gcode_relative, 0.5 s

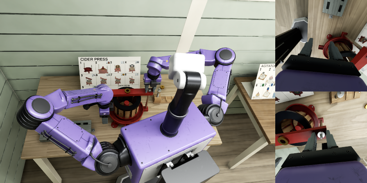R 424 -158 269, 0 0 -100, -32 -95 0, 34. L 362 149 241, 0 0 -100, 95 -33 0, 54. Base. Camera -198 320 1198, 53 -34 -78, -43 -90 9

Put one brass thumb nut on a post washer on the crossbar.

T1 G91 G1 X-0.3 Y-0.1 Z43.0
T2 G91 G1 X-0.3 Y-0.4 Z48.3
